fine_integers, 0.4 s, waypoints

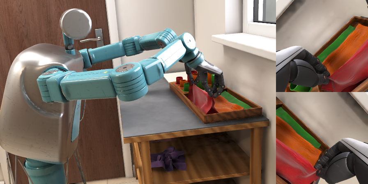R 712 -195 103, 0 0 -100, 100 8 0, 0, tips 12 45 122, 22 52 124, 3 56 125. L 692 -5 102, 0 0 -100, -100 -7 0, 0, tips 14 -45 125, 23 -54 125, 4 -52 126. Base. Camera 395 -1242 442, 4 96 -28, 99 -7 -9
71211,-19476,10333,21285,23046,10,0,1204,4545,12206,2238,5188,12441,319,5564,12542,69221,-535,10209,23000,-21386,-75,0,1412,-4519,12455,2274,-5371,12501,438,-5201,12590,0,0,0

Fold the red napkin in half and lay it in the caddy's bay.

72551,-19404,9070,21424,22980,42,0,1898,7119,10876,1910,3349,11502,459,4359,11923,70496,-444,8931,23055,-21427,29,0,1935,-7853,10704,1924,-3513,11552,492,-4012,11936,-2,1,0
